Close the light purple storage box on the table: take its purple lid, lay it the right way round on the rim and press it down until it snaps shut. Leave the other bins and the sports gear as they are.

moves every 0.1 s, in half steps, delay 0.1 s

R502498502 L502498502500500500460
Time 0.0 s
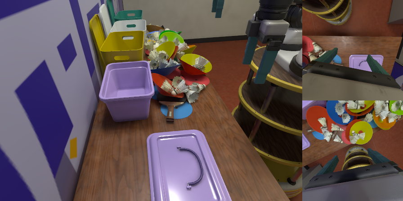C537 R578549476500600500515500599110e661466504 L577568368500600500485500401110e654467398

L500502498500504500460
L495506493500512500460
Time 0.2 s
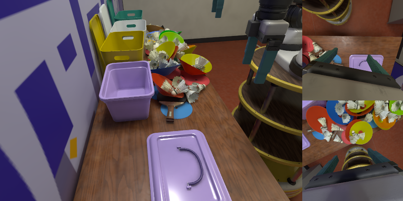C537 R578548476500600500515500599110e661466504 L576568368500600500485500401110e654467398

R504500501 L486512485500522500500
L477520480500530500460
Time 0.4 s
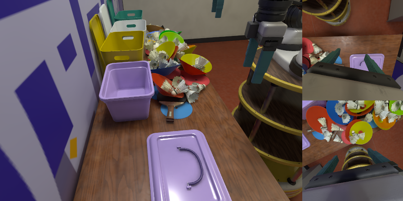C537 R578548476500600500515500599110e661466503 L575569367500600500479500402081e652468397

L466528472500534502460
L460536463500534502462
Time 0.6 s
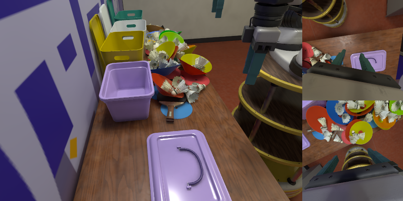C537 R578549476500600500515500599110e661466504 L572572365501600500467501406043e649469395

L456542458500534500500
L454542458500536500500
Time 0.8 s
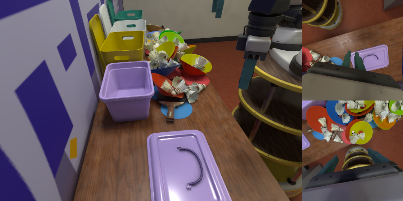C537 R578549476500600500515500599110e661466504 L567576360500600501455501411016e644472393

L452542457498536502500
L452542457498534502500
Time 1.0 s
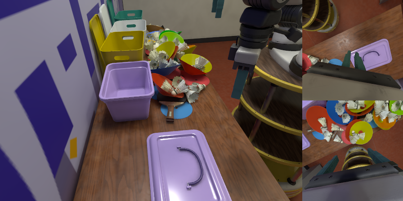C537 R578549476500600500515500599110e661466504 L562581355501600501443501418016e637477389

L454544460500534502500
L456548460500534502500
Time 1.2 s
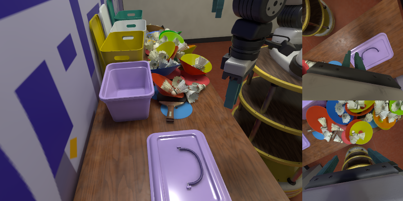C537 R578549476500600500515500599110e661466504 L556586350501600500432501426016e631482385

L458550462500536502500
L460552463500536502500
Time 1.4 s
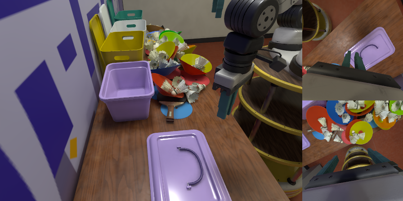C537 R578549476500600500515500599110e661466504 L551592346500600501423501436016e626488381

L461556465500534502500
L465560468498534502500
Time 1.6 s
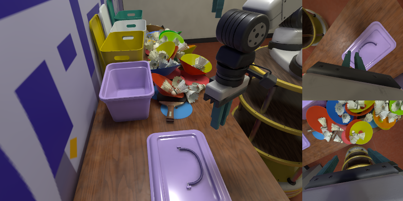C537 R578549476500600500515500599110e661466504 L546598341500600501415501447016e621494377

L468562472498534502500
L472564475500534502500
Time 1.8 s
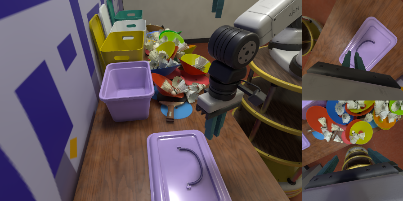C537 R578549476500600500515500599110e661466504 L542605338500600500409500459016e617501373

L477564480500536502500
L484560485500536502500
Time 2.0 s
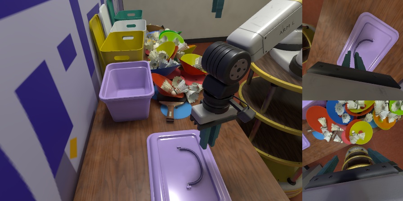C537 R578549476500600500515500599110e661466504 L539612335500600501404500472016e613508370

L490550490500530502500
L493540495500522502500
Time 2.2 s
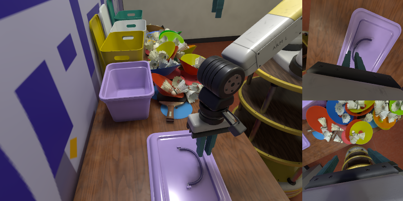C537 R578549476500600500515500599110e661466504 L538619333500600501401500485016e611514368

L496528497498514500500
L498518498
